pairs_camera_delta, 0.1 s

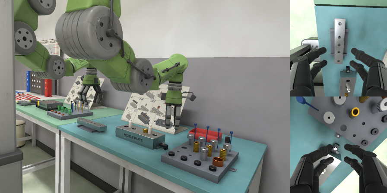R 113 120 808, -6 99 13, -8 12 -99, 27, tips 18 -21 147, 18 22 147, -18 21 146, -18 -21 147. L -302 28 1053, -6 99 12, 62 -6 78, 60, tips 18 38 147, 18 -38 147, -18 -38 147, -18 38 147. Base. Camera 299, 6 -99 -12

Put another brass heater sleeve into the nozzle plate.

R: position x=+43 y=+19 z=-29 rotation rx=-0.2 ry=-4.9 rz=-1.1 grip=-1 thumb thumb_x=+0 thumb_y=+0 thumb_z=+0 index index_x=+0 index_y=+0 index_z=+0 middle middle_x=+0 middle_y=+0 middle_z=+0 ring ring_x=+0 ring_y=+0 ring_z=+0 | L: position x=+0 y=+0 z=+0 rotation rx=+0.0 ry=+0.0 rz=+0.1 grip=+1 thumb thumb_x=+0 thumb_y=+0 thumb_z=+0 index index_x=+0 index_y=+0 index_z=+1 middle middle_x=+0 middle_y=+0 middle_z=+1 ring ring_x=+0 ring_y=+0 ring_z=+1
